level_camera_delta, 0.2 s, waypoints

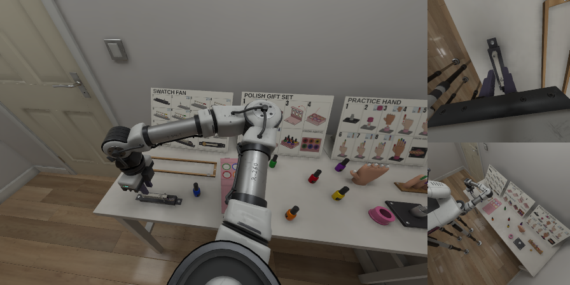R -241 466 272, -1 100 1, 13 -1 99, 18. Base. Camera 544, 0 67 74, 100 0 0

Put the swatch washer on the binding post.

R515466509508513507500 B500500500
